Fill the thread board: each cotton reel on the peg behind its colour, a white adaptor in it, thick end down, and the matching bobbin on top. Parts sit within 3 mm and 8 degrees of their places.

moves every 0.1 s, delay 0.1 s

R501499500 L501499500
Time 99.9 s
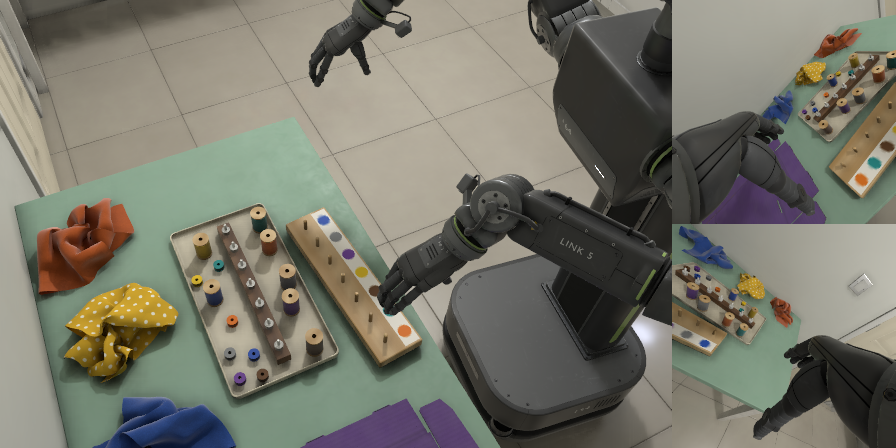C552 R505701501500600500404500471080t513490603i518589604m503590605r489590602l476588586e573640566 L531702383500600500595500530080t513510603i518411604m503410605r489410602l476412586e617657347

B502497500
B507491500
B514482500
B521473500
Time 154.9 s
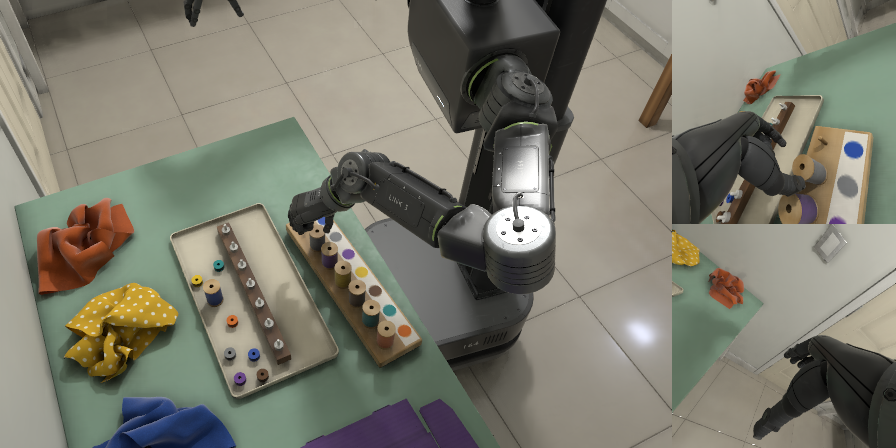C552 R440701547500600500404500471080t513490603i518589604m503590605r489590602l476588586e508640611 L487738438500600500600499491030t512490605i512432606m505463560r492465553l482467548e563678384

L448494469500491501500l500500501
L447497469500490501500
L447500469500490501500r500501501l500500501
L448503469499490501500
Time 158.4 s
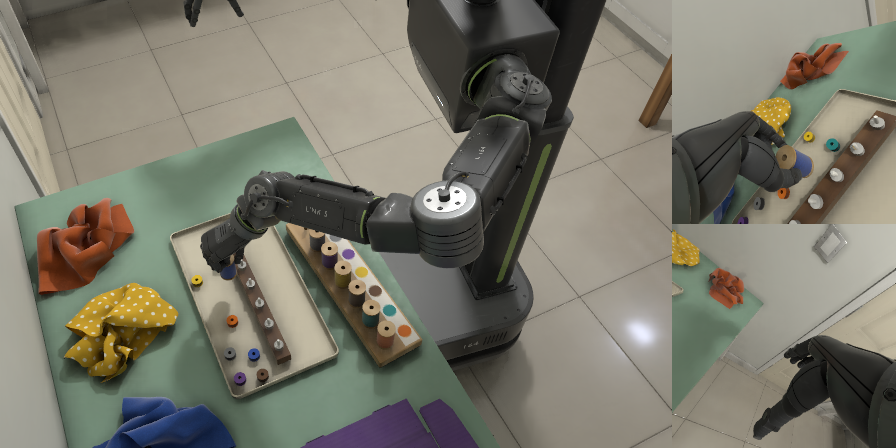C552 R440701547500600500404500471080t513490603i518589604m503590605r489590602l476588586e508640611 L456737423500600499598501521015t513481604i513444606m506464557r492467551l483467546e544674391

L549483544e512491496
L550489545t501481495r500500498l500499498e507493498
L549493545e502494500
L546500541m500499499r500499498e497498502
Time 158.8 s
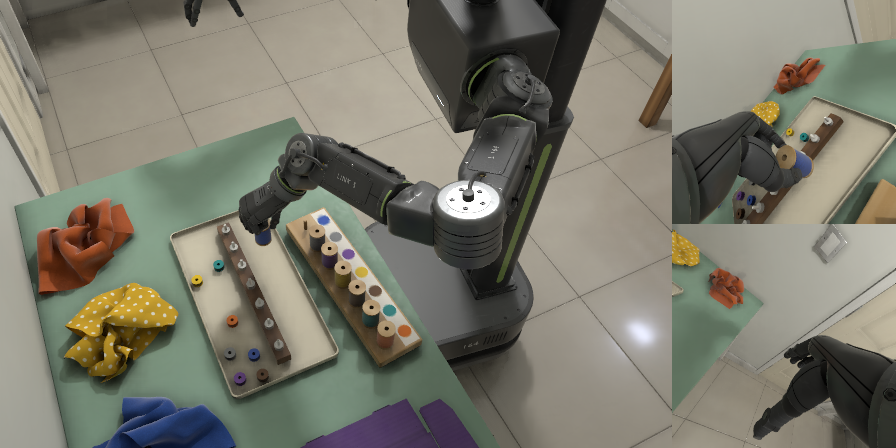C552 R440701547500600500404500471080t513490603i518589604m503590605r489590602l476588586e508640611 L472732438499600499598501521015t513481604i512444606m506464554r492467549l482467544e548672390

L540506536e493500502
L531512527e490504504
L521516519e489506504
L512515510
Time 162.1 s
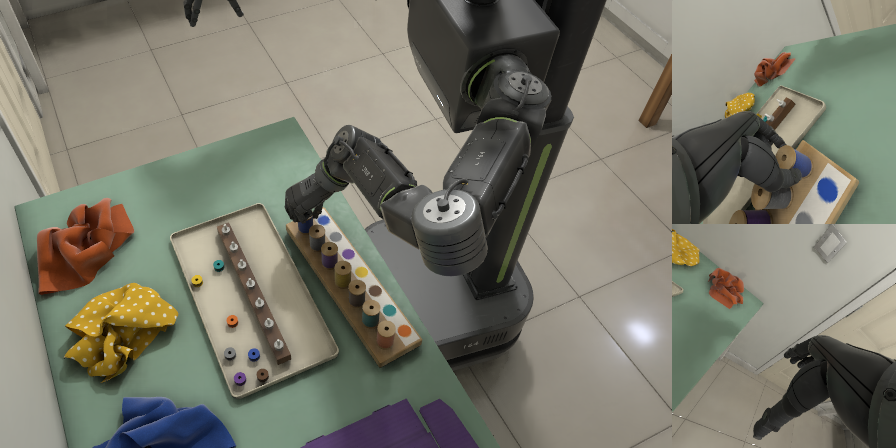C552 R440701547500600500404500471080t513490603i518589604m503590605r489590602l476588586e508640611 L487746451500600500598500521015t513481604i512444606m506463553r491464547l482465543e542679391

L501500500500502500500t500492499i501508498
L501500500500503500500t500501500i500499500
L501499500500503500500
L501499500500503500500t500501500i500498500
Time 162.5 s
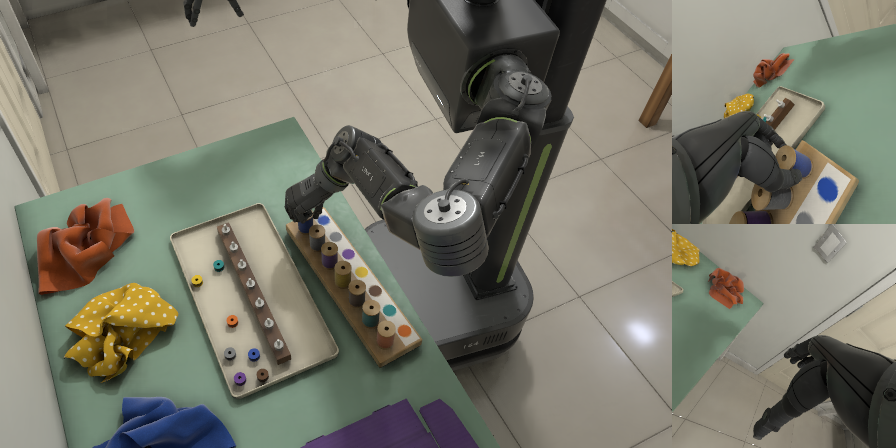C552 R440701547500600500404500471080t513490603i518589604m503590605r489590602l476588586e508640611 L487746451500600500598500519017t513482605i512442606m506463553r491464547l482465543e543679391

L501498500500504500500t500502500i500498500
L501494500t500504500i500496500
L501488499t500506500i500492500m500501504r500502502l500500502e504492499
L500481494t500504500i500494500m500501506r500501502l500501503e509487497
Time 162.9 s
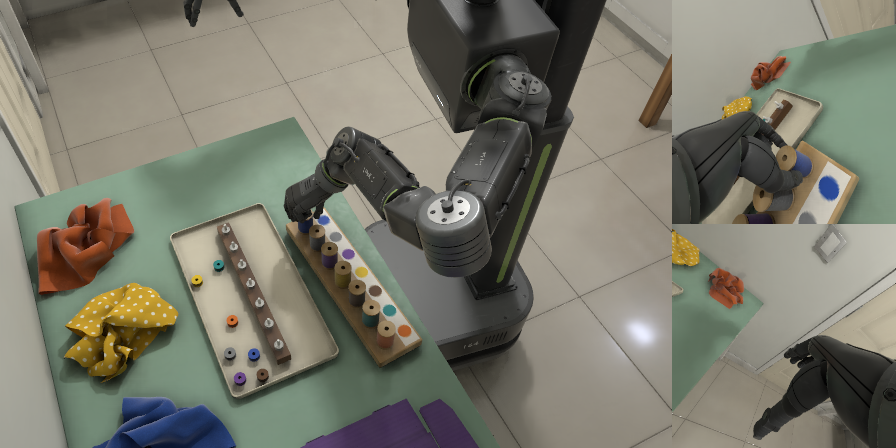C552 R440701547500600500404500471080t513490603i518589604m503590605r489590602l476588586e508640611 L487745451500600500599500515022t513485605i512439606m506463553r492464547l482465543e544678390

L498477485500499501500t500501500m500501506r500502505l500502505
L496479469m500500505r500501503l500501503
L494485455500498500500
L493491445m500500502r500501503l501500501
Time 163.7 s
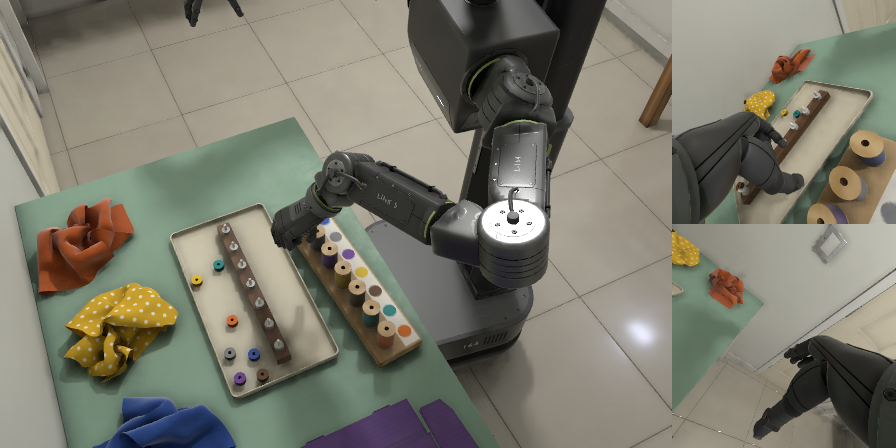C552 R440701547500600500404500471080t513490603i518589604m503590605r489590602l476588586e508640611 L483737425500600500598500517026t513487605i512434606m506464562r492467554l482467548e567677384

L493504439l500500501
L493507439500498500500l500500501
L493509441499498500500l500500501
L493512447
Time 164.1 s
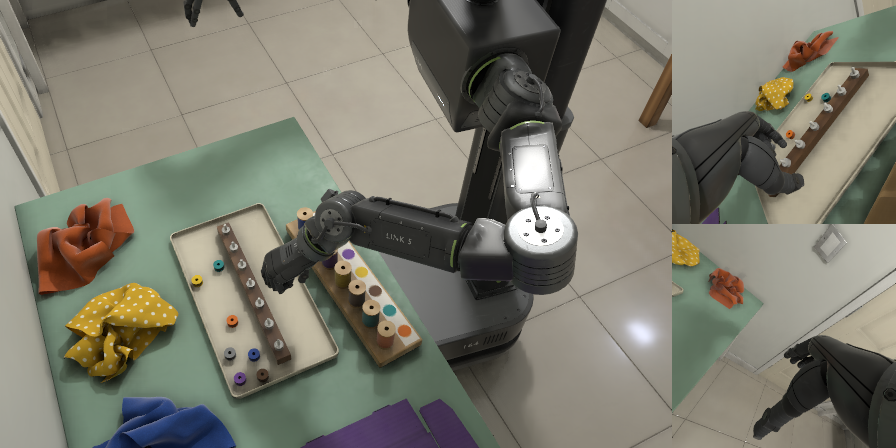C552 R440701547500600500404500471080t513490603i518589604m503590605r489590602l476588586e508640611 L480739404500600501598499519026t513487605i512434606m506464562r492467555l482467549e573679383

L494514454
L496517467499498501500
L498517478
L499515489
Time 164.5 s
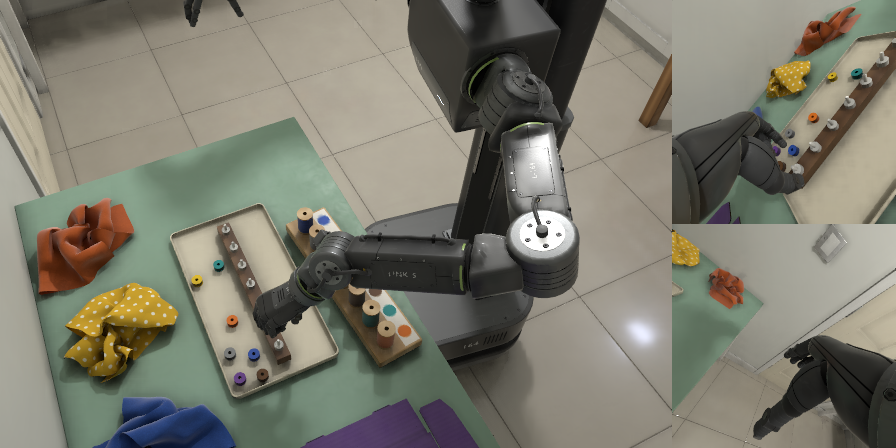C552 R440701547500600500404500471080t513490603i518589604m503590605r489590602l476588586e508640611 L478745388500600500598500521026t513487605i512434606m506464562r492467555l482467550e573680383

L500510496
L500505500500500500500
hold
hold
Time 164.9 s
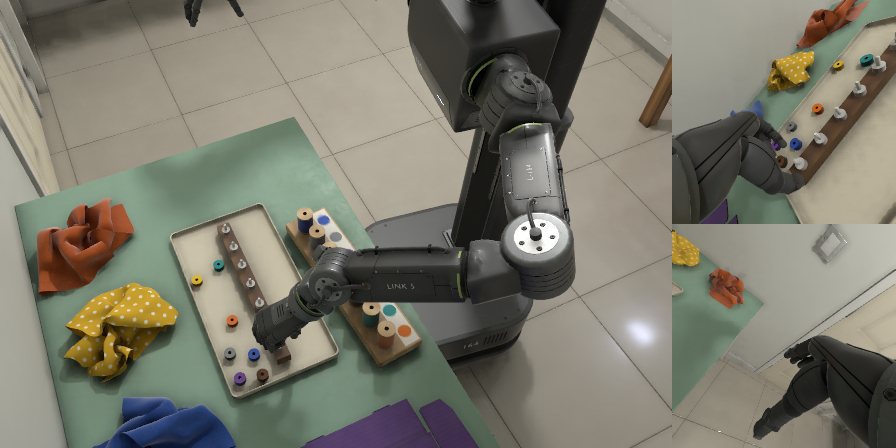C552 R440701547500600500404500471080t513490603i518589604m503590605r489590602l476588586e508639611 L477748387500600500598500521026t513487605i512434606m506464562r492467555l482467550e572681383

hold
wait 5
L501508500t500495500i500506500
L500515500e492500501
L500518501t500495500i500507500
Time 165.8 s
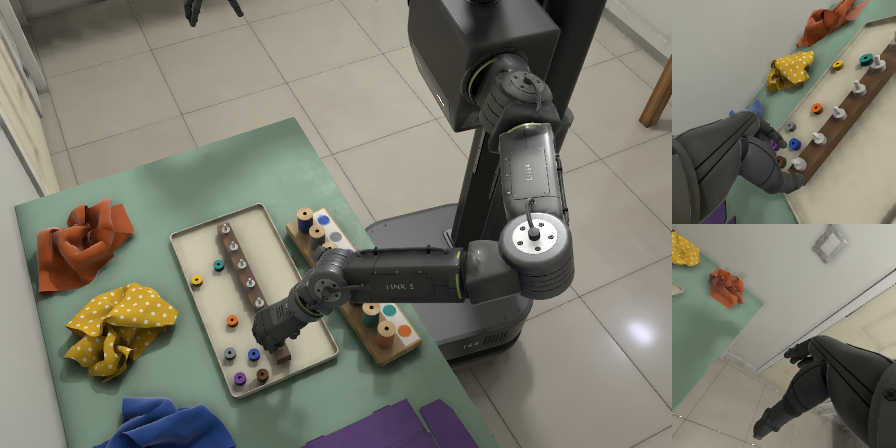C552 R440701547500600500404500471080t513490603i518589604m503590605r489590602l476588586e508639611 L477751387500600500598500521020t513484605i512439606m506464562r492467555l482467550e571681383

L500514501t500495500i500508500
L501508501t500496500i500507500
Lt500495500i501507500
Lt500495500i501508500
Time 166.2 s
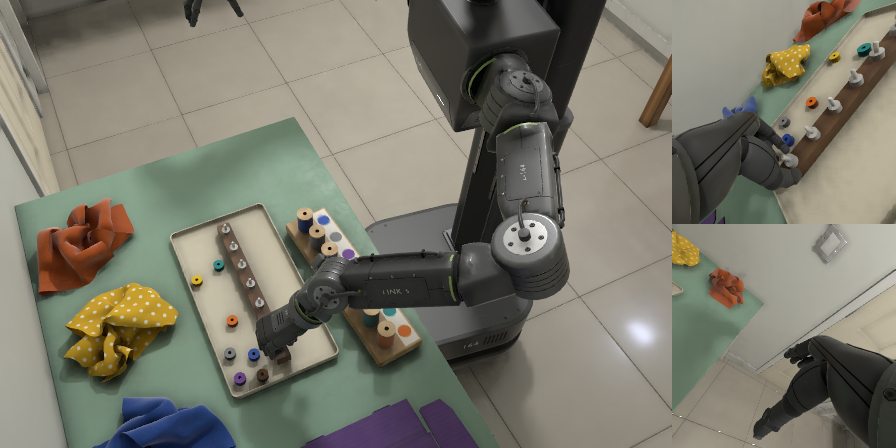C552 R440701547500600500404500471080t513490603i518589604m503590605r489590602l476588586e508639611 L477754387500600500598500521012t513479605i513446606m506464562r492467555l482467550e570682383

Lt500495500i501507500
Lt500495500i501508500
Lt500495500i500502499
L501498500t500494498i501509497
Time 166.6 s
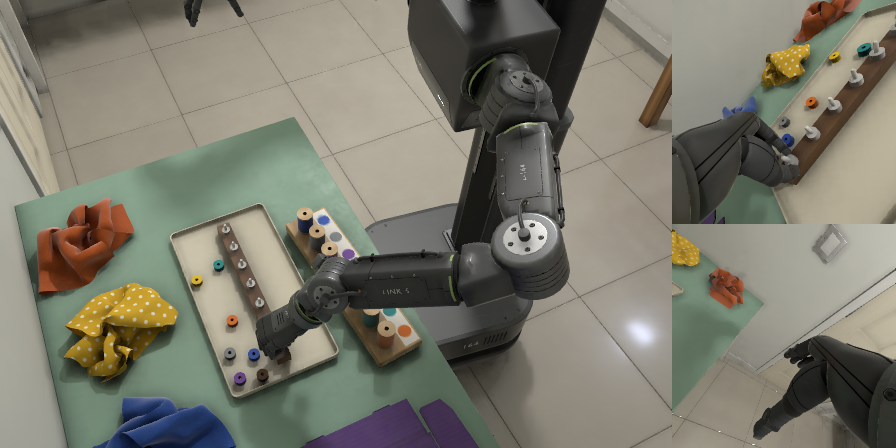C552 R440701547500600500404500471080t513490603i518589604m503590605r489590602l476588586e508639611 L477754387500600500598500521006t513476605i513451607m506464562r492467555l482467550e570682383

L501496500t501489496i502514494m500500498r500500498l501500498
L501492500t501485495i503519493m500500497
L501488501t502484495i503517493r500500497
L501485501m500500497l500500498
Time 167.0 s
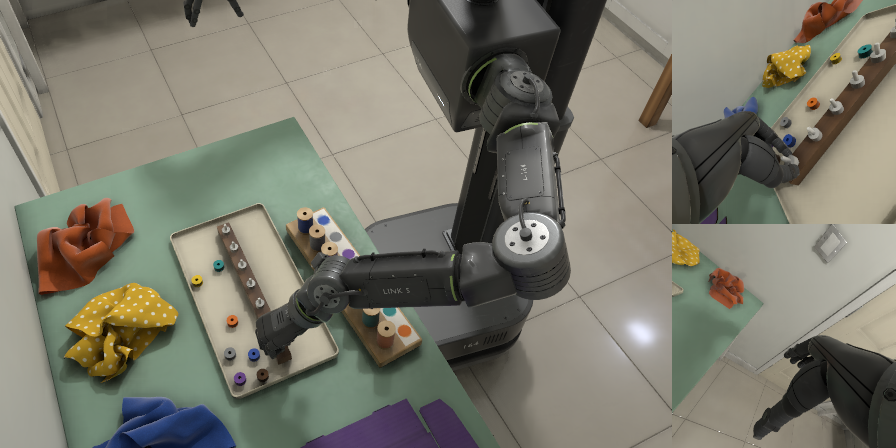C552 R440701547500600500404500471080t513490603i518589604m503590605r489590602l476588586e508639611 L477752387500600500598500521005t512476605i513453606m506464560r492467553l482467548e570681383

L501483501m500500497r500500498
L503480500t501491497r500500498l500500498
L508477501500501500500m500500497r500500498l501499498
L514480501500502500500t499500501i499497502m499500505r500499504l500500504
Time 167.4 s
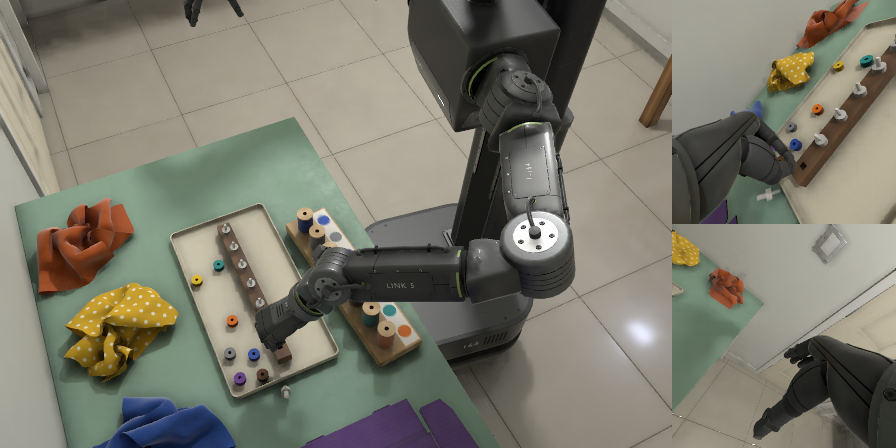C552 R440701547500600500404500471080t513490603i518589604m503590605r489590602l476588586e508639611 L478746387500600500598500521000t513469603i515461603m506464557r492467551l482467546e573680383

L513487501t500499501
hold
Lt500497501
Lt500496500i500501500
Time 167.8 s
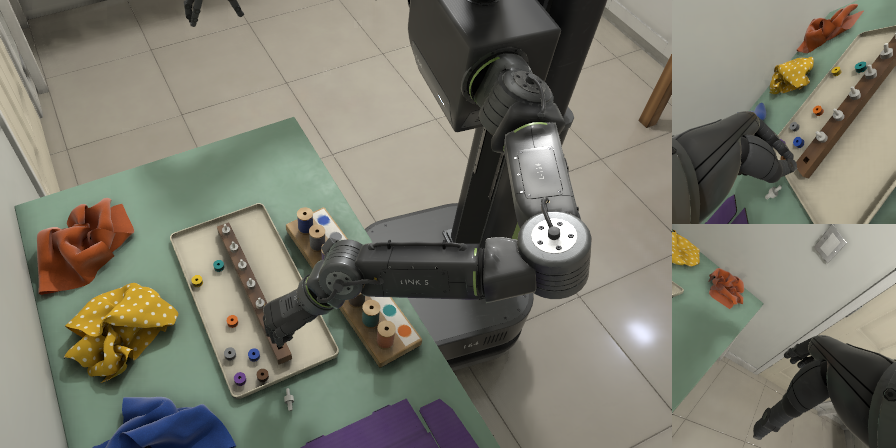C552 R440701547500600500404500471080t513490603i518589604m503590605r489590602l476588586e508639611 L481742387500600500598500520000t512468604i514457605m505464562r492466556l482467550e577681383

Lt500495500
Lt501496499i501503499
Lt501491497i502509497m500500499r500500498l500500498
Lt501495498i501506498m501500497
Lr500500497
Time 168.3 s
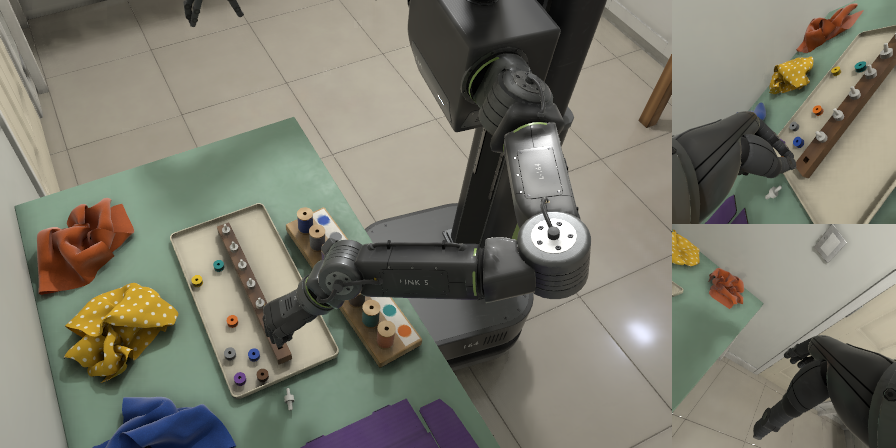C552 R440701547500600500404500471080t513490603i518589604m503590605r489590602l476588586e508639611 L481742387500600500598500520000t512466604i515457605m505464562r492466555l482467549e577681383

L501498499498500500500t501498499i500502499r500500499l501500499
L501497497494500499500t500505500i499493501m500500501r500500501l501500500
L501496493489500498500t500515500i498482501m500500503l500500501
L501498488485501497500t500517500i498480500r500500502
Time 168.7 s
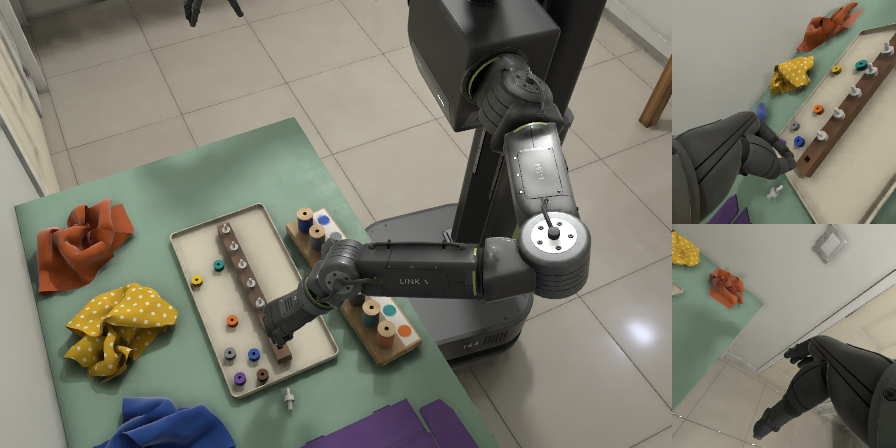C552 R440701547500600500404500471080t513490603i518589604m503590605r489590602l476588586e508639611 L481742386500600496598500520000t512468604i514455606m506464560r492466554l482467548e577680383

L501501481482501497500t500514500l500500501
L501505475480501496500l500500501
L502509471480500496500
L502512469479500496500
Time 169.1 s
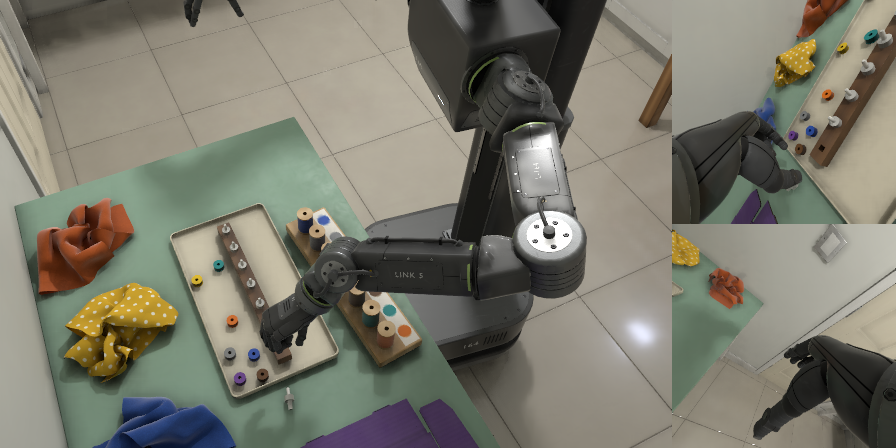C552 R440701547500600500404500471080t513490603i518589604m503590605r489590602l476588586e508639611 L482743379504597476598500518021t512484604i512437605m506464562r492466555l482467550e574680383

L502515471479500496500
L502516475479501496500
L502517482480501497500
L501516490482501497500
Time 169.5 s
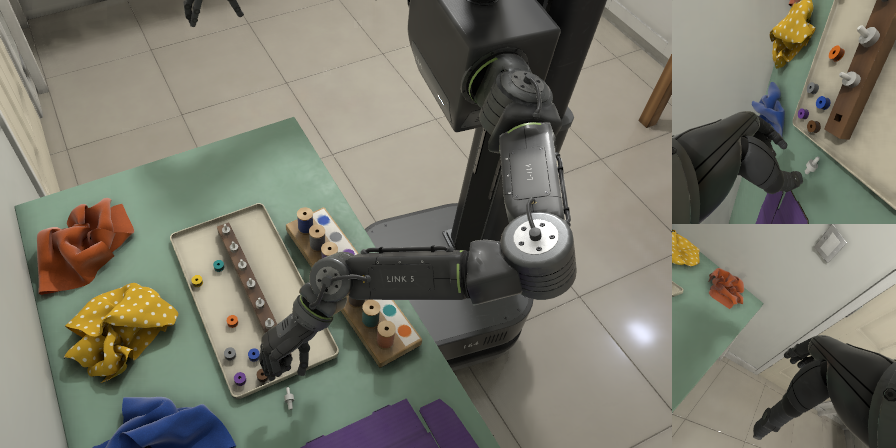C552 R440701547500600500404500471080t513490603i518589604m503590605r489590602l476588586e508639611 L482749367509587451598500518022t512485604i512437605m506464562r492466555l482467550e571682383

L500513496486501498500
L500509500491500499500
L501505501
hold
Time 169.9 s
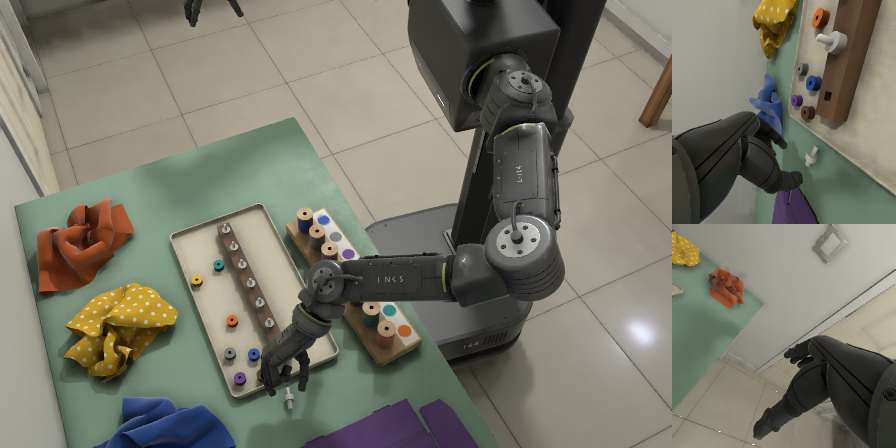C552 R440701547500600500404500471080t513490603i518589604m503590605r489590602l476588586e508639611 L482752366511580440598500518022t512485604i512437605m506464562r492466555l482467550e567683384

L501500501500500500500
hold
hold
hold
L501499500
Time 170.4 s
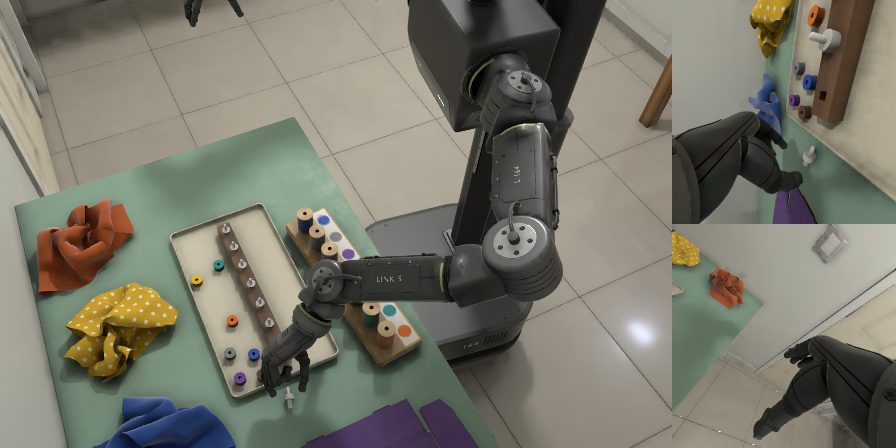C552 R440701547500600500404500471080t513490603i518589604m503590605r489590602l476588586e508639611 L482752366511579440598500518022t512485604i512437605m506464562r492466555l482467550e567683384

hold
hold
hold
hold
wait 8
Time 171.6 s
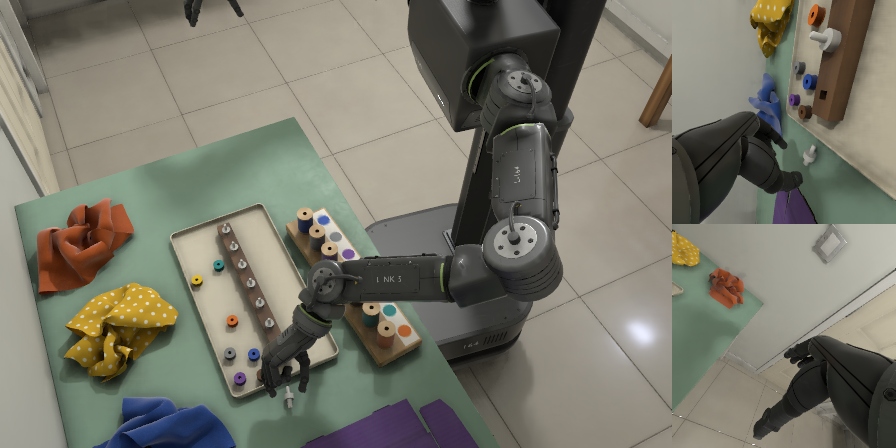C552 R440701547500600500404500471080t513490603i518589604m503590605r489590602l476588586e508639611 L482752366511579440598500518022t512485604i512437605m506464562r492466555l482467550e567683384

hold
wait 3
L500508502t500495500i500505500
L499516504500499500500t500494500
L499519504i500505500
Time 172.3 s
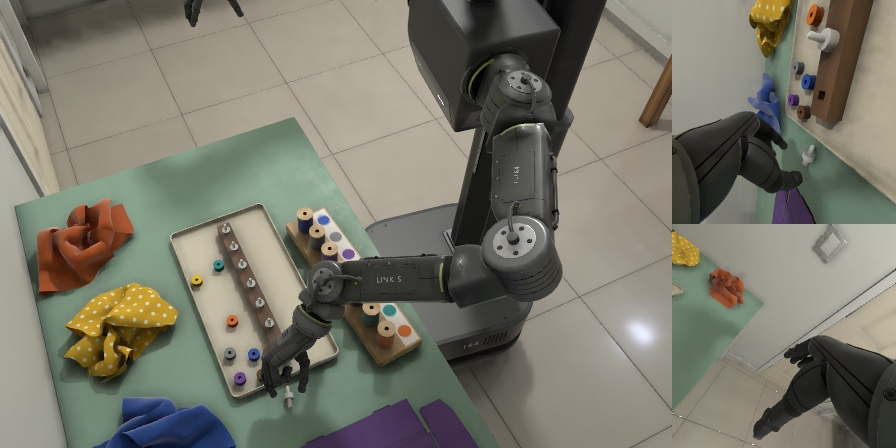C552 R440701547500600500404500471080t513490603i518589604m503590605r489590602l476588586e508639611 L482755366511579440598500518017t512481604i512440605m506464562r492466555l482467550e566684384

L500516502t500495500i500506500
L501511501t500496500i500505500
L501506501t500496500i500506500
L501503501t500496500i501506500
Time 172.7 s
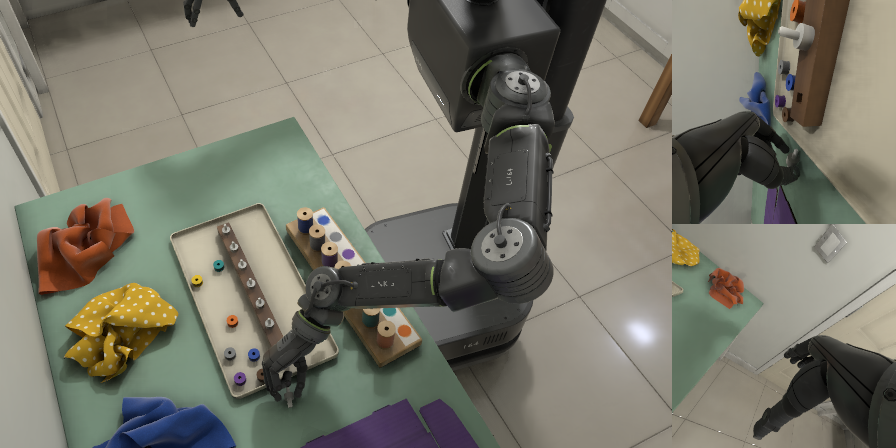C552 R440701547500600500404500471080t513490603i518589604m503590605r489590602l476588586e508639611 L482760367511579440598500518009t513476605i513446606m506464562r492466555l482467550e564686384

Lt500496500i501506500
Lt500496500i501506500
Lt500497499i500504499
Lt501491497i501509496m500500498r500500498l500500499
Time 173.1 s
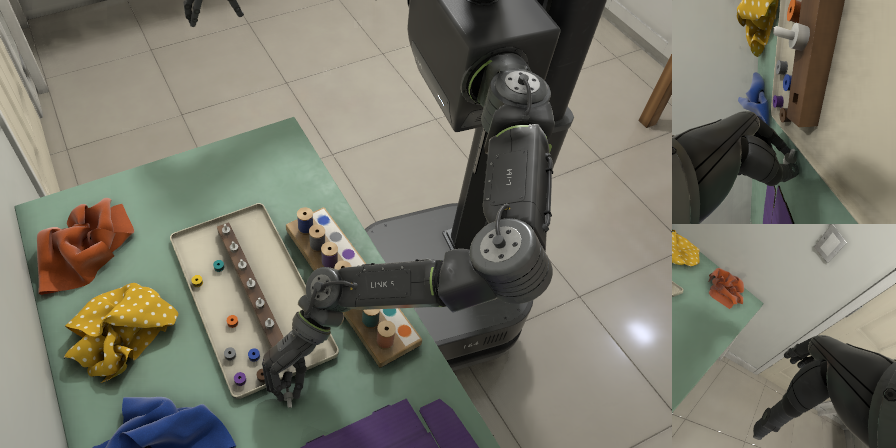C552 R440701547500600500404500471080t513490603i518589604m503590605r489590602l476588586e508639611 L482760367511579440598500518005t512474605i513449606m506464562r492466555l482467550e564686384

L501499500t502486495i503514494m500500497l501500498
L501496500t502485495i503514494r500500497
L501492500t502485495m500500497l501500498
L501486500i501514495m500500497r500500498l500500498
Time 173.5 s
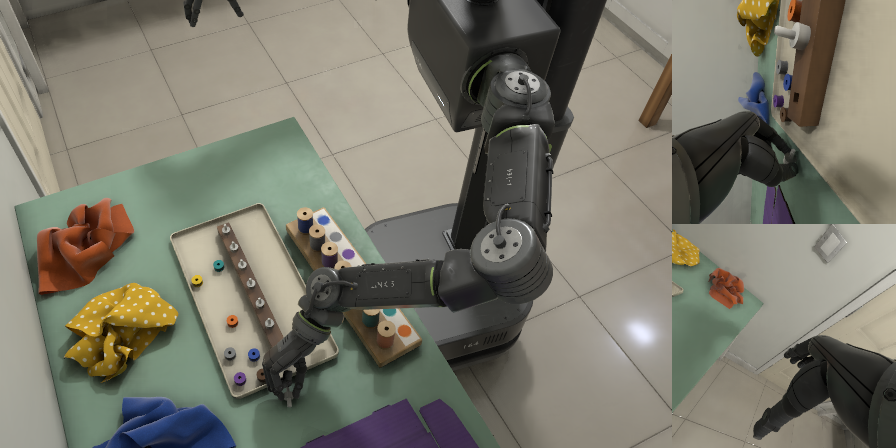C552 R440701547500600500404500471080t513490603i518589604m503590605r489590602l476588586e508639611 L482759367511579440598500519004t513473604i515450605m506464559r492466553l483467548e564686384

L500481500r500500498l500500498
L500474501m500500497r500500498l500500498
L501472501
L501478501m500500497r500500498l500499498
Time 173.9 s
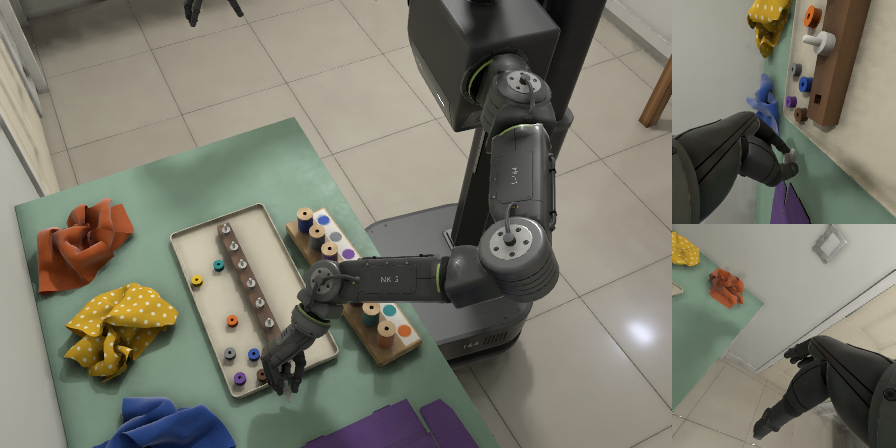C552 R440701547500600500404500471080t513490603i518589604m503590605r489590602l476588586e508639611 L482752367511579440598500518004t513473604i513450605m506463556r492466550l482467546e567684384

hold
hold
Lm500499499r500499498l500499498
L501499500
hold
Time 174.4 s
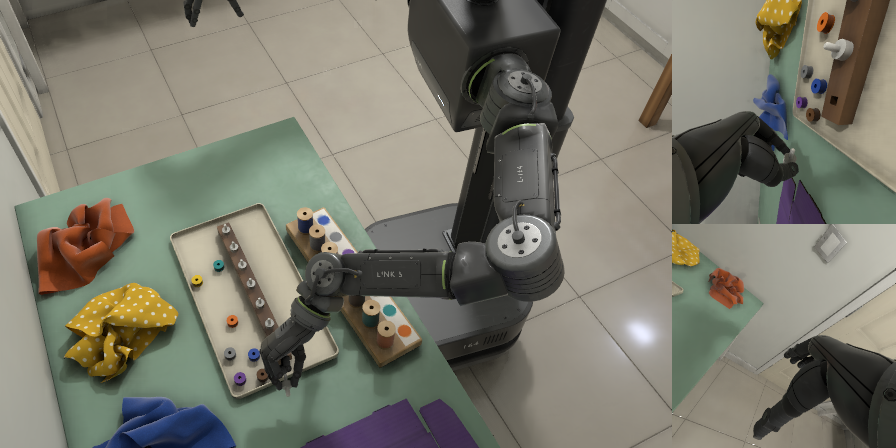C552 R440701547500600500404500471080t513490603i518589604m503590605r489590602l476588586e508639611 L482749367511579440598500518004t513473604i513450605m506463553r492465548l482465543e568683383

Re499500499 L501496500504499501500e501495500
L501490499512499502500r499499499
L505484500519498504500
L512481503522498505500
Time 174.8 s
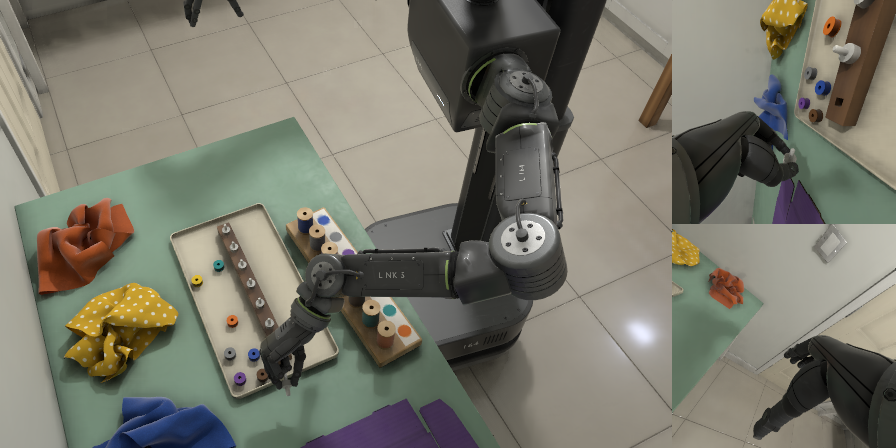C552 R440701547500600500404500471080t513490603i518589604m503590605r489590602l476588586e508639611 L482747367511586449598500520004t513473604i513450605m506462553r492465547l482465543e571681383

L519480507523497505500
L524480510524497505500
L527481511524497505500
L527482512524498506500
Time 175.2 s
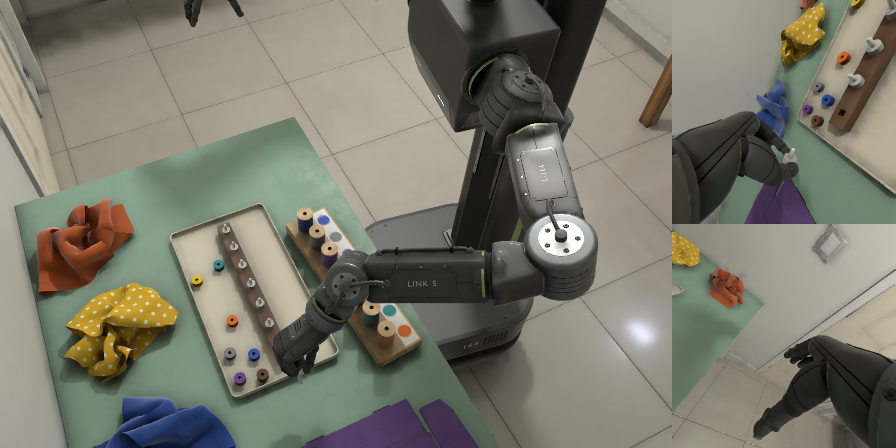C552 R440701547500600500404500471080t513490603i518589604m503590605r489590602l476588586e508639611 L489740370506597475597500523004t513473604i513450605m506462553r491465547l482465543e583682383

L528483512524498506500
L528484512525498506500
L529484512525497506500
L529485512524497506500
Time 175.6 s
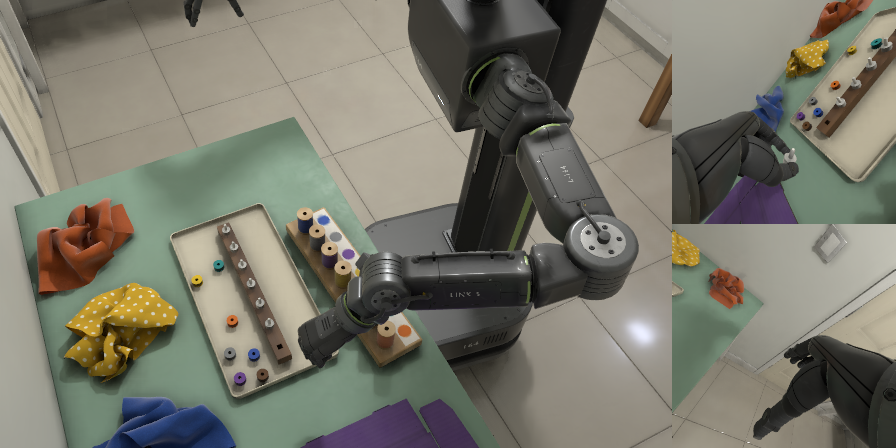C552 R440701547500600500404500471080t513490603i518589604m503590605r489590602l476588586e508639611 L498735375499600503597500526004t513473604i513450605m506462553r491465547l482465543e596685385

L530485512524498506500
L530486512524498506500e531514512
L530487513524498507500e532516514
L530488513524497507500e530517515
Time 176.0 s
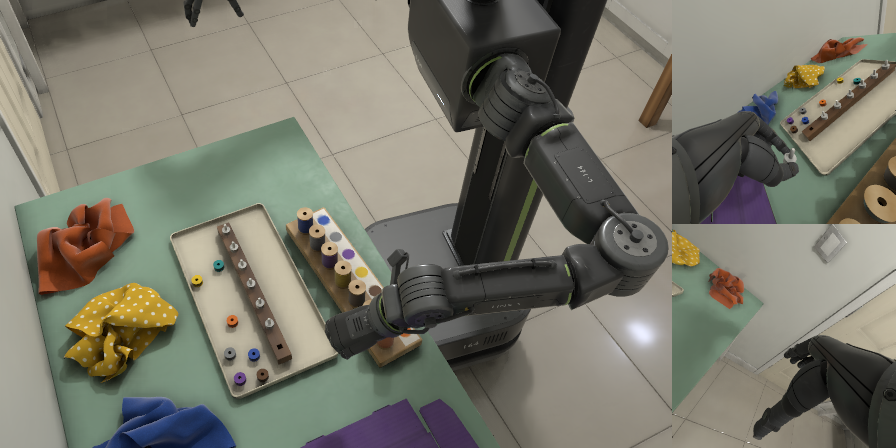C552 R440701547500600500404500471080t513490603i518589604m503590605r489590602l476588586e508639611 L509730381489594533596501529004t513473604i513450605m506462553r491465547l482465543e607689389

L530490514524498507500e528517516
L531490514524498507500
L530492513524498507500
L528495512524498507500
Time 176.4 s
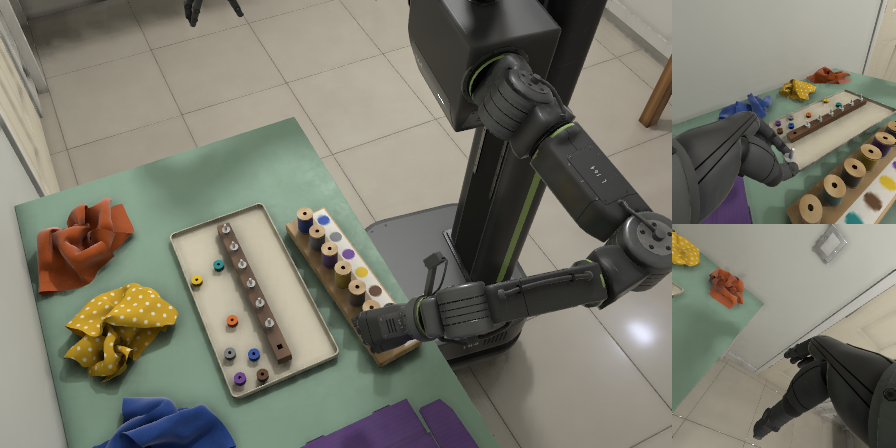C552 R440701547500600500404500471080t513490603i518589604m503590605r489590602l476588586e508639611 L518726385481582554595501532004t513473604i513450605m506462553r491465547l482465543e617695395

L522500510523498507500
L516505507522498507500
L510507504517498506500
L505507502
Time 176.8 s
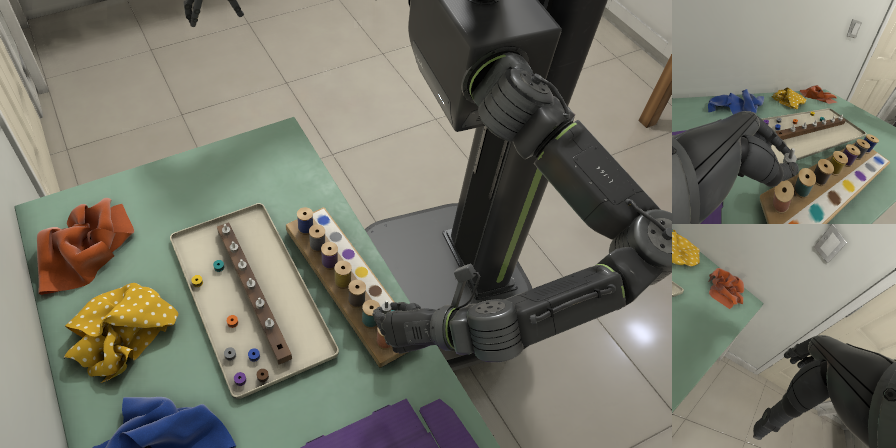C552 R440701547500600500404500471080t513490603i518589604m503590605r489590602l476588586e508639611 L523727388473564572594500534004t513473604i513450605m506462553r491465547l482465543e622700400

L503508501504500501500
L501513501
L501516501e498506500
L501517501
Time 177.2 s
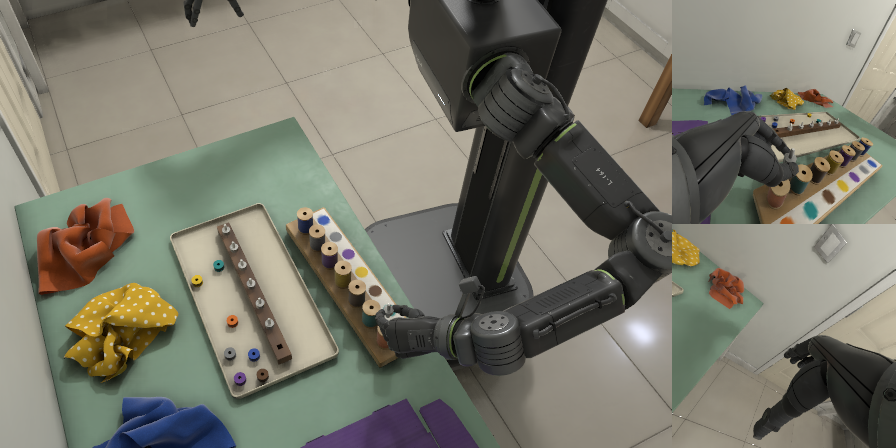C552 R440701547500600500404500471080t513490603i518589604m503590605r489590602l476588586e508639611 L524731388473561575594500534004t513473604i513450605m506462553r491465547l482465543e622702400

L501515500
L501510500
L500506501
hold
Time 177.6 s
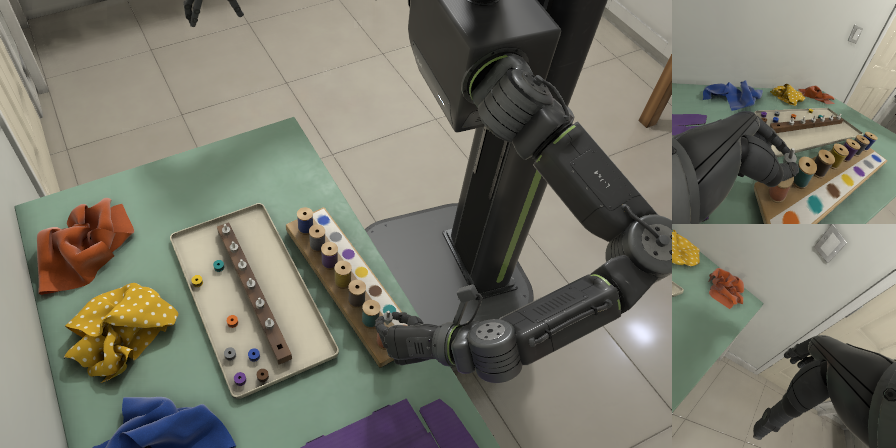C552 R440701547500600500404500471080t513490603i518589604m503590605r489590602l476588586e508639611 L524735388473561575594500534004t513473604i513450605m506462553r491464547l482465543e621703400

hold
L501500501
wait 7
L501500500
L501503500
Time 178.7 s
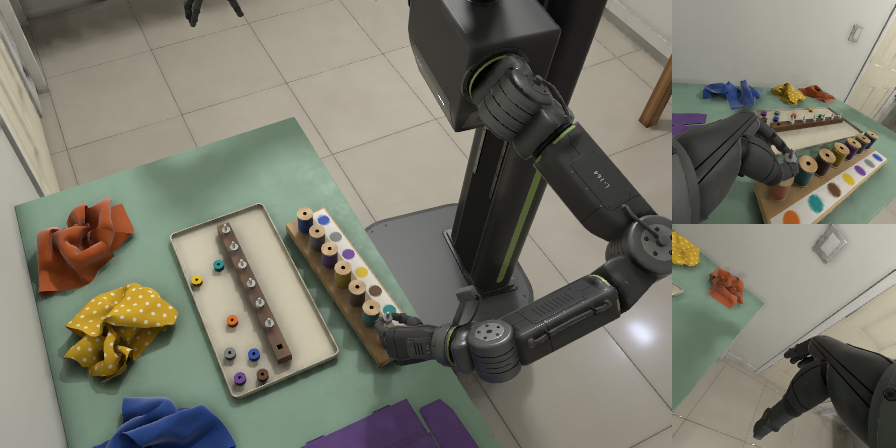C552 R440701547500600500404500471080t513490603i518589604m503590605r489590602l476588586e508639611 L524736388473561575594500534004t513473604i513450605m506462553r491464547l482465543e621703400

L501505500
L501506500
L501506500
L501505500
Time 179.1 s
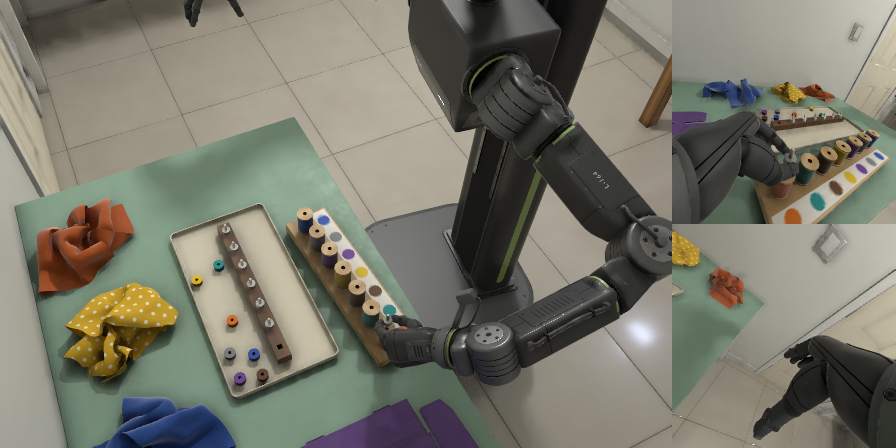C552 R440701547500600500404500471080t513490603i518589604m503590605r489590602l476588586e508639611 L524738388473561575594500534004t513473604i513450605m506462553r491464547l482465543e621703400

L501504501
L500504501
L500504501
L500505501
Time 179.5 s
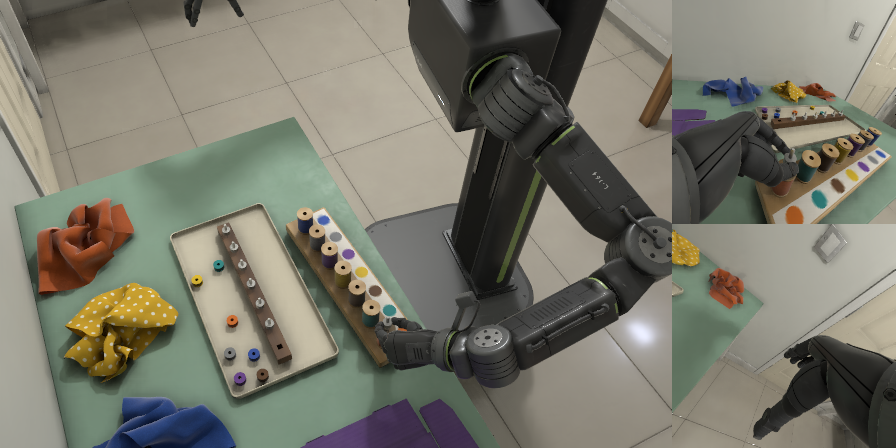C552 R440701547500600500404500471080t513490603i518589604m503590605r489590602l476588586e508639611 L524739388473561575594500534004t513473604i513450605m506462553r491464547l482465543e621704400

L501506501
L501507501
L501507500
hold
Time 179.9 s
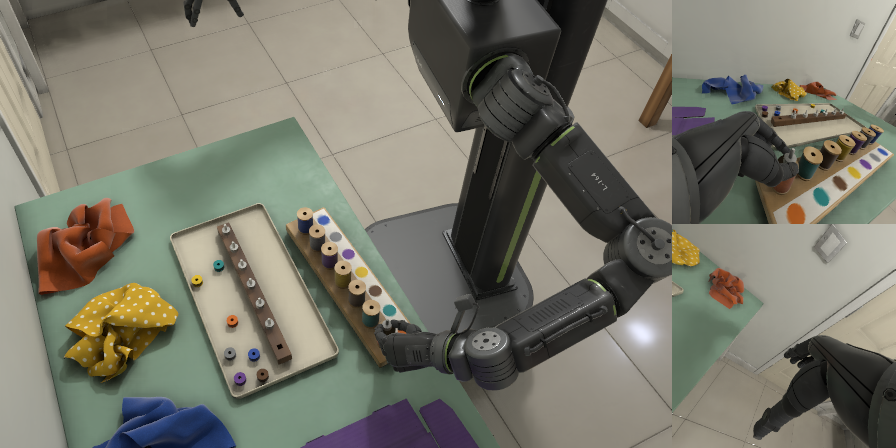C552 R440701547500600500404500471080t513490603i518589604m503590605r489590602l476588586e508639611 L524742388473561575594500534004t513473604i513450605m506462553r491465547l482465543e621704400

hold
L501499501
hold
hold
hold
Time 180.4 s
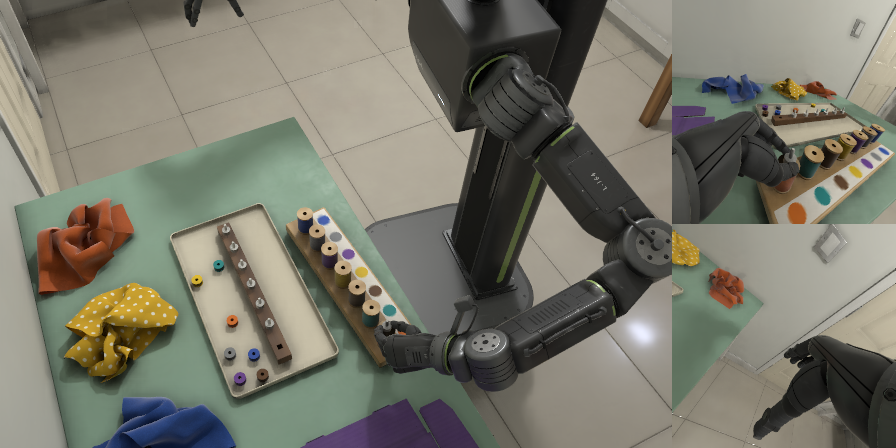C552 R440701547500600500404500471080t513490603i518589604m503590605r489590602l476588586e508639611 L524742388473561575594500534004t513473604i513450605m506462553r491465547l482465543e621704400

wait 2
L500500500500501500500t500487496i502514495r500499500
L500500500500503500500t500494498i501506498
Lt500501500i500499500r500501500
L500500501500503500500r500501500
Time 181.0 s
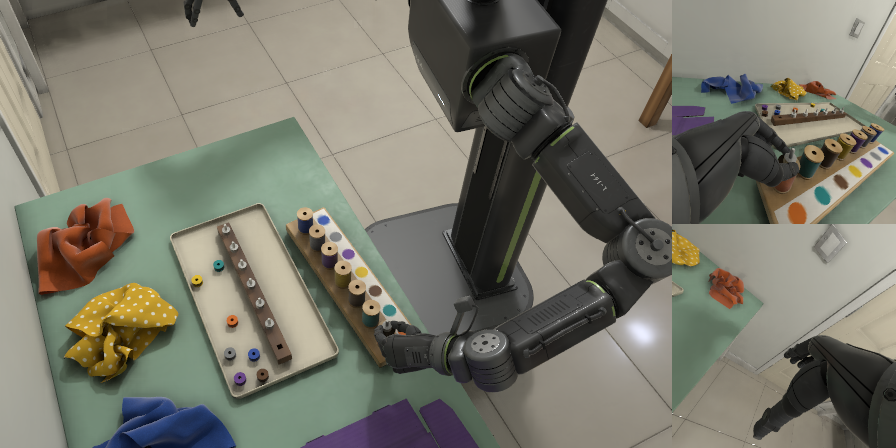C552 R440701547500600500404500471080t513490603i518589604m503590605r489590602l476588586e508639611 L524742388475561575595500532005t513474604i513450605m506462553r491464547l482465543e620704399

L501500501500503500500t500501500i500498500
L501498501500504500500t500502500i500497500
L501493501t500504500i499496500
L500486501498502500500t499509500i499488500m500500502r500500501l500501503
